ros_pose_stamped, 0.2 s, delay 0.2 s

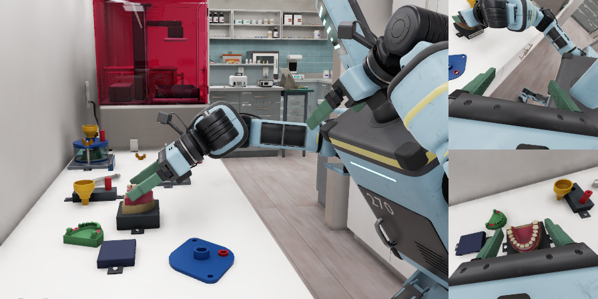R 697 -71 74, 82 -10 -56, -12 -99 0, 86. L 347 119 242, 15 -77 -62, -92 -34 19, 110. Base. Camera 750 818 334, -26 -94 -20, -96 27 0
right_pose: {position: {x: 0.6969, y: -0.0712, z: 0.0744}, orientation: {x: 0.882, y: -0.054, z: 0.467, w: 0.026}}
right_gripper: {position: 0.0858}
left_pose: {position: {x: 0.3474, y: 0.1186, z: 0.2416}, orientation: {x: 0.760, y: -0.482, z: 0.300, w: 0.315}}
left_gripper: {position: 0.1100}
base: {forward: 0.0000, left: 0.0000, turn_left: 0.000}

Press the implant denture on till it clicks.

right_pose: {position: {x: 0.6952, y: -0.0705, z: 0.0896}, orientation: {x: 0.882, y: -0.053, z: 0.467, w: 0.026}}
left_pose: {position: {x: 0.3477, y: 0.1188, z: 0.2413}, orientation: {x: 0.761, y: -0.482, z: 0.299, w: 0.315}}
base: {forward: -0.0001, left: 0.0001, turn_left: 0.000}
